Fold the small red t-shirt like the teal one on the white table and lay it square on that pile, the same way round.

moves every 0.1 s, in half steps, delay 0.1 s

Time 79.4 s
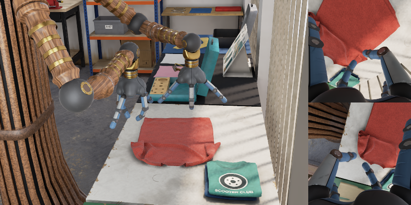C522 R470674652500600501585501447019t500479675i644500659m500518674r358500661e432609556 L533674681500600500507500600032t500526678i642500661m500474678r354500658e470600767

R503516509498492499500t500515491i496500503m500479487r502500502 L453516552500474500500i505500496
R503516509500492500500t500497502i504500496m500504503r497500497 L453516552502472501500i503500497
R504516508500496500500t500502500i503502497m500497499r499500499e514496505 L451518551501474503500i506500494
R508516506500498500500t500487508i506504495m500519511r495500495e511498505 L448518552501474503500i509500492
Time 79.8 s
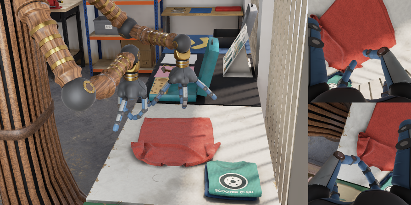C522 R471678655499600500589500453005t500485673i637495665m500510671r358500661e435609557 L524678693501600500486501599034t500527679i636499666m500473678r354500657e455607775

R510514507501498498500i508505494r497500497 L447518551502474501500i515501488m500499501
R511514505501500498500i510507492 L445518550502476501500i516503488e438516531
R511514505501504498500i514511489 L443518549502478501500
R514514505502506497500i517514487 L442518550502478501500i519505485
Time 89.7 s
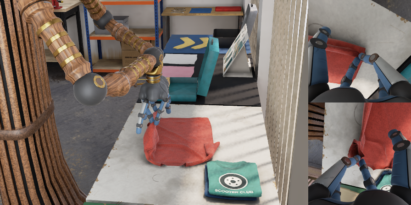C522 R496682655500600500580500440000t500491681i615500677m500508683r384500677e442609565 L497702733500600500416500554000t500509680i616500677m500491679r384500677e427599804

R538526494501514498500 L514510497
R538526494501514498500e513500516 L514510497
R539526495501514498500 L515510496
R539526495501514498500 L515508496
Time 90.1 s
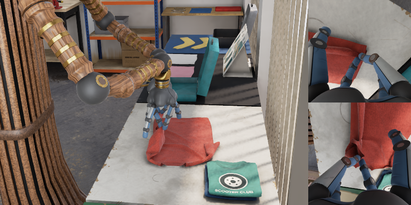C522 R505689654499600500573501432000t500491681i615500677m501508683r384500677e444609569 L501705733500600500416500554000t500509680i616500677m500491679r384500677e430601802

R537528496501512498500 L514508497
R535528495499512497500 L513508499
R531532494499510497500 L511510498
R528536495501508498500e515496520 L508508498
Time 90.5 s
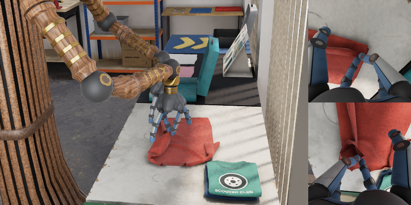C522 R512695653500600500568500427000t500491681i615500677m501508683r384500677e447610574 L504707732500600500416500554000t500509680i616500677m500491679r384500677e432602800

R528538495501508498500e515496520 L506508499
R526538493501508498500e516498523 L506508499
R524538497501508498500 L507508497
R525536495501506498500 L507508497
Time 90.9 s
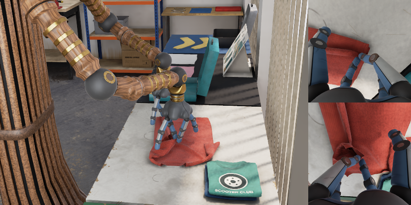C522 R519704653499600500563500423000t500491681i615500677m501508683r384500677e449609579 L506709732500600500416500554000t500509680i616500677m500491679r384500677e433602798

R519530496501504498500 L504508498
R514520497499504497500 L502504497
R507508497
L498498499
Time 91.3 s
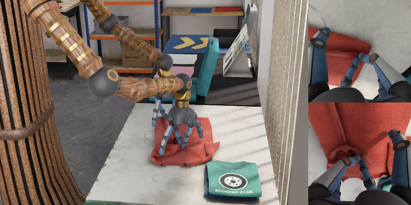C522 R522709653500600500561500421000t500491681i615500677m501508683r384500677e451609582 L507710732500600500416500554000t500509680i616500677m500491679r384500677e434603797

R497498498
hold
hold
hold
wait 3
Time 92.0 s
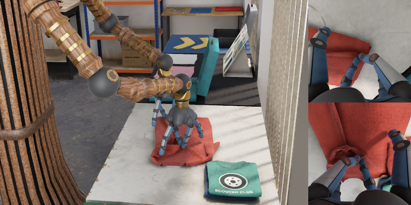C522 R522709652500600500561500421000t500491681i615500677m501508683r384500677e451609582 L507710732500600500416500554000t500509680i616500677m500491679r384500677e434603797

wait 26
R501498498
R507500497 L501498498
R514500497 L503500499
R517500497 L503500499
R517498497 L504500498
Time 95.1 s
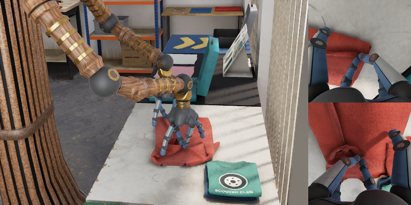C522 R525709652500600500561500421000t500491681i615500677m501508683r384500677e453608583 L507711732500600500416500554000t500509680i616500677m500491679r384500677e434603797

R517500497 L504500498
R514500497
R508498496 L501498498
R502498497
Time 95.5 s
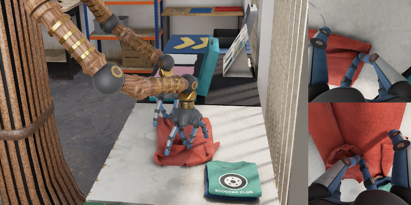C522 R528710652500600500561500421000t500491681i615500677m501508683r384500677e455607585 L508711732500600500416500554000t500509680i616500677m500491679r384500677e435603797

R499498497
R498498499
hold
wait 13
R490490501500498500500
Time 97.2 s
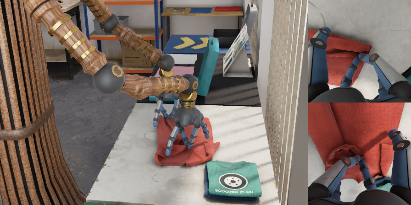C522 R529709652500600500561500421000t500491681i615500677m501508683r384500677e455607585 L509711732500600500416500554000t500509680i616500677m500490679r384500677e435603796

R481482499500494500500e502496487
R473472501500490500500 L496496499
R466464501500488500500 L496494499
R462462503502486501500
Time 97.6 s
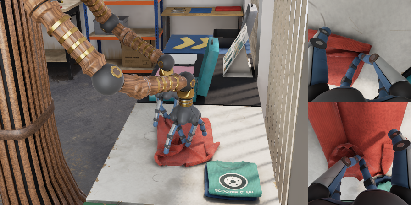C522 R525705652501600500566500424000t500491681i615500677m501508683r384500677e453607580 L509711732500600500416500554000t500509680i616500677m500490679r384500677e435603797

R462464503501486503500 L496496499
R464464503499486502500 L496496499
R464464503499486502500e497494479
R464462503500486500500e498492477 L498496499
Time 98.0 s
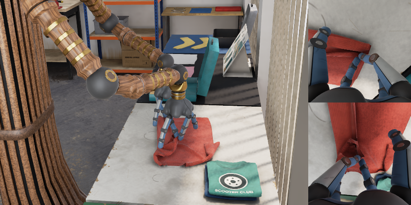C522 R517697653500600500573500432000t500491681i615500677m501508683r384500677e450608574 L508710732500600500416500554000t500509680i616500677m500490679r384500677e435603797

R462462503500484500500 L497494498
R459466504499482502500
R457470503499482502500 L494496498
R456472504501480503500 L494496501
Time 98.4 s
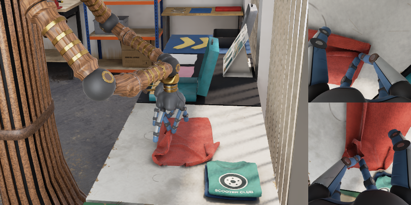C522 R509689654501600500581499442000t500491681i615500677m501508683r384500677e447607569 L508710732500600500416500554000t500509680i616500677m500490679r384500677e434603797

R456472504501478503500 L496494499
R456472504499478502500e502490482 L494494498
R455474506500480500500e504488483 L494496498
R455474506500478500500 L494496498
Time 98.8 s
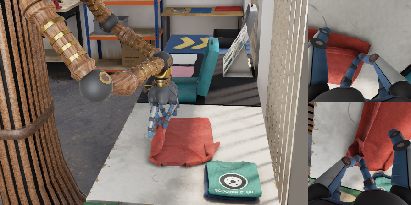C522 R500683656500600500590500456000t500491681i615500677m501508683r384500677e447606565 L507709732500600500416500554000t500509680i616500677m500490679r384500677e434602798

R453474505499478502500 L494494498
R454472503501478503500 L494494501
R456474504501480503500 L494496501
R464478503499484502500
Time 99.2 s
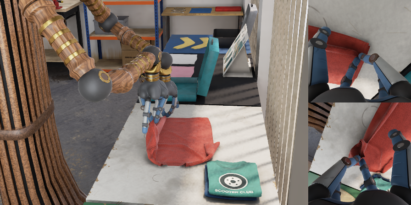C522 R490678657500600500596500471000t500491681i615500677m503508683r384500677e446604562 L506708733500600500416500554000t500509680i616500677m500490679r384500677e433602799

R474484502500488500500 L497496498
R486492500t500536473
hold
R498498499499500502500
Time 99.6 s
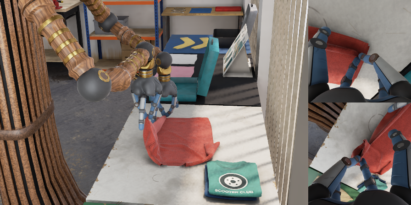C522 R486675657500600500598500478000t500492681i615500677m504508683r384500677e446603561 L506708733500600500416500554000t500509680i616500677m500490679r384500677e433602799

hold
hold
R497500498
hold
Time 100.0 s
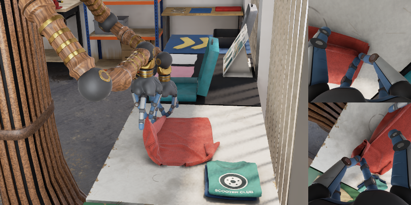C522 R486675657500600500598500478000t500492681i615500677m505508683r384500677e447603561 L506708733500600500416500554000t500509680i616500677m500490679r384500677e433602799

hold
hold
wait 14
R507502500501504498500
R516508501501508498500e509498508
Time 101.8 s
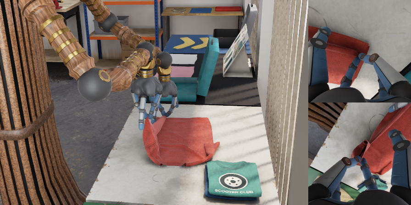C522 R486675657500600500597500477000t500493680i615500677m506508683r384500677e446604561 L506708733500600500416500554000t500509680i616500677m500490679r384500677e433602799

R527512503500512500500 L498500499
R534514506500514500500
R537516506500516500500 L499500497
R535518505501516498500 L499500497
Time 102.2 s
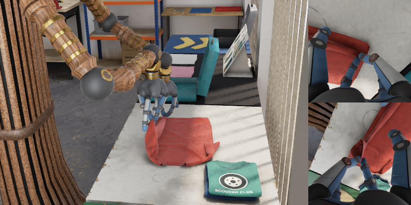C522 R494679659499600500594501467000t500494680i615500677m506508683r384500677e448604566 L506708733500600500416500554000t500509680i616500677m500490679r384500677e433602798

R537518503501516498500
R537520503501516498500 L498500499
R533522501501516498500 L500500500
R532526500499514497500e512500518 L501500498
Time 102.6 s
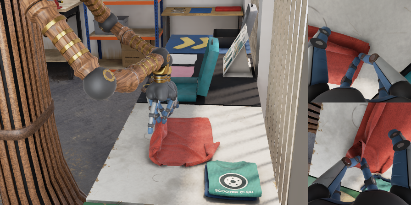C522 R502684660499600500590501456000t500494680i615500677m506508683r384500677e449606570 L507709733500600500416500554000t500509680i616500677m500490679r384500677e433602798

R533526498499512497500 L501500498
R533526498501512498500 L501502498
R530526498501512498500
R530528498501512498500 L499500497
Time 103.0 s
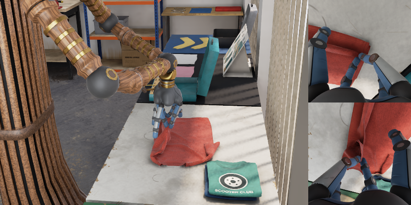C522 R510691660499600500585500447000t500494680i615500677m506508683r384500677e451606575 L507709733500600500416500554000t500509680i616500677m500490679r384500677e434602798

R530528498501514498500 L501500498
R530528498501514498500 L501500498
R528530497501510498500 L501500498
R524532497501508498500e514494522 L501502498
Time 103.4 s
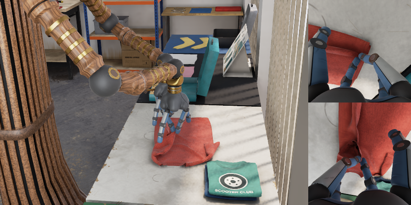C522 R517697660499600500580501440000t500494680i615500677m506508683r384500677e453607580 L508710732500600500416500554000t500509680i616500677m500490679r384500677e434603797

R522532496498508499500e514494522 L501502498
R524532497499508497500e514498526 L501500498
R523534498501508498500 L501500498
R521532497501508498500 L503502499
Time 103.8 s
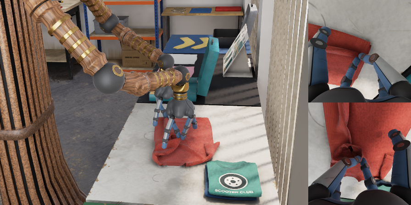C522 R522705660499600500576500435000t500494680i615500677m506508683r384500677e455606585 L509710732500600500416500554000t500509680i616500677m500490679r384500677e435603797

R517528497501506498500
R512518496501504498500
R506508499
hold
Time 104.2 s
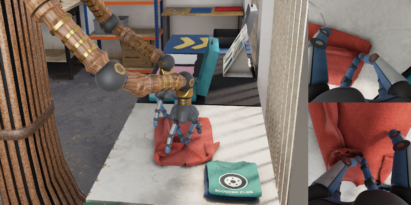C522 R525710660499600500574501433000t500494680i615500677m506508683r384500677e456606588 L509711732500600500416500554000t500509680i616500677m500490679r384500677e435603796

hold
hold
hold
R499498497t500533474m494446457
R499500497t500522483i508500496m494461472r492500496
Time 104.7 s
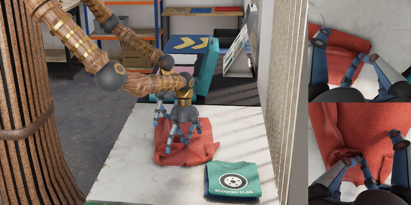C522 R525710660500600500574500433000t500494680i615500677m506508683r384500677e456606588 L509711732500600500416500554000t500509680i616500677m500490679r384500677e435603797

R499500497t500495497i521500489m494491490r481500489
R499500497t500482500i524500486m494517498r477500486
R501500498t500478501i521500485m493525499r481500487
Rt500480500i511500491m495525497r487500490
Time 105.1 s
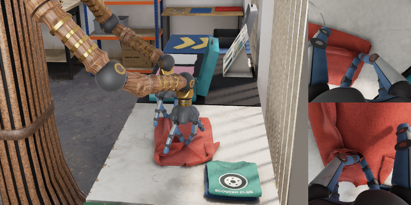C522 R526710660500600500574500433019t500479679i638500664m501517679r363500664e456606588 L509711732500600500416500554000t500509680i616500677m500490679r384500677e435603797

R500500500t500493500i508500493m499512499r491500493
R499502497t500501500m500501499
hold
Rt500502500
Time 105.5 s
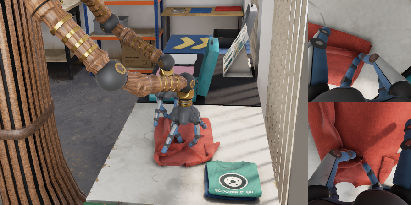C522 R526711659500600500574500433036t500473679i646500658m499528679r353500657e457606589 L509711733500600500416500554000t500509680i616500677m500490679r384500677e435603797

hold
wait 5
R498484496
R498470496
R501456496e512488486 L498498499
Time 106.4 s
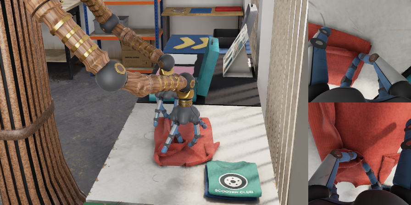C522 R526708659500600500574500433035t500473679i646500657m499527679r354500657e456606587 L509711733500600500416500554000t500509680i616500677m500490679r384500677e435603797

R501446496e514484483
R503440495500494500500e514482483
R506442492499488502500e516480484
R507442490499484502500e520476485
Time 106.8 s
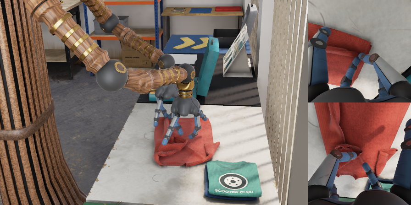C522 R527697658500600500576500435035t500473679i646500657m499527679r354500657e459603582 L509711733500600500416500554000t500509680i616500677m500490679r384500677e435603796

R508442491500480500500e521474483
R509442490500478500500e521472483
R508444488499480502500e522474486
R508454491500484500500e518478491
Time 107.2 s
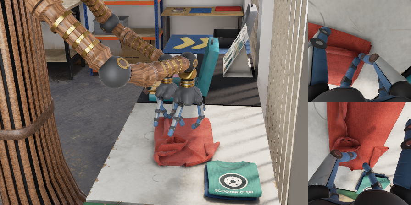C522 R530685657500600500585500447035t500473679i646500657m499527679r354500657e462597578 L509711733500600500416500554000t500509680i616500677m500490679r384500677e435603797

R504468493502488501500
R501482496
R498494499500498500500
hold
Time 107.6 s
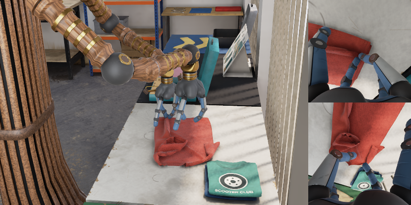C522 R531679656500600500589500454035t500473679i646500657m499527679r354500657e464595576 L509711733500600500416500554000t500509680i616500677m500490679r384500677e435603797

hold
hold
hold
R493504500500508500500t500502500m501498500
R487510505500516500500t500503498i499500501m501496498r501500501
